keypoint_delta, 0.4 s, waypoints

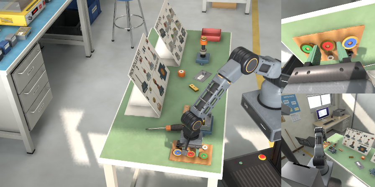R 160 1284 1201, 1 100 1, -98 1 21, 48. Base. Camera 2142, -3 61 79, 100 5 0

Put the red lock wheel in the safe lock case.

R500506500500500500500500500 B500500500
